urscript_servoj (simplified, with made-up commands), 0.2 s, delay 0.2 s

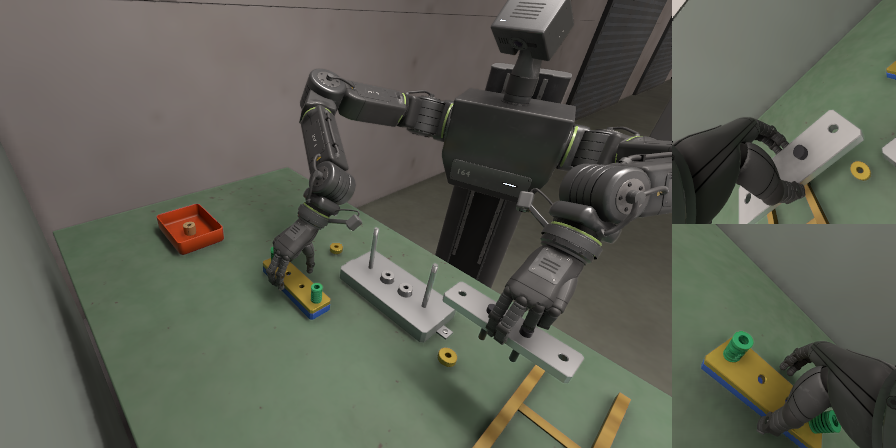R joints 109 43 -124 93 64 -57 80, 620 -257 885, -1 0 -100, 95 -32 -1, 62, tips 13 1 105, 20 76 105, 5 76 105, -8 34 55, -18 33 50. L joints 112 32 -108 81 89 -55 35, 645 120 1010, 0 0 -100, -95 30 0, 43, tips 12 -11 105, 20 -67 105, 6 -67 105, -8 -36 47, -18 -35 42. Torso joints 639. Camera 1062 68 1368, -74 -40 -54, -51 86 7
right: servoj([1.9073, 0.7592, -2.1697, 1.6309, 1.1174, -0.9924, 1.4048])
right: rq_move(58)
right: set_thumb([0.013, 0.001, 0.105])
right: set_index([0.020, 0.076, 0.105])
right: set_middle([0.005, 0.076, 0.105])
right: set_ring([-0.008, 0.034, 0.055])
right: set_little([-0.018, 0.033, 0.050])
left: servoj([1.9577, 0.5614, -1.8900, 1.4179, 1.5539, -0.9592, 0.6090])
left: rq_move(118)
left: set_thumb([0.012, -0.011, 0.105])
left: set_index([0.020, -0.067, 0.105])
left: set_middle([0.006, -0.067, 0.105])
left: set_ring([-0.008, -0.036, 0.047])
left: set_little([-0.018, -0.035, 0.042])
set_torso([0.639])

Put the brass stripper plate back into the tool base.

right: servoj([1.8892, 0.7614, -2.1725, 1.6340, 1.0932, -0.9830, 1.4239])
right: rq_move(160)
right: set_thumb([0.013, 0.016, 0.104])
right: set_index([0.020, 0.061, 0.105])
right: set_middle([0.005, 0.060, 0.105])
left: servoj([1.9629, 0.5625, -1.8879, 1.4203, 1.5563, -0.9641, 0.6091])
left: rq_move(166)
left: set_thumb([0.015, -0.046, 0.094])
left: set_index([0.018, -0.048, 0.101])
left: set_middle([0.005, -0.050, 0.100])
left: set_little([-0.018, -0.035, 0.043])
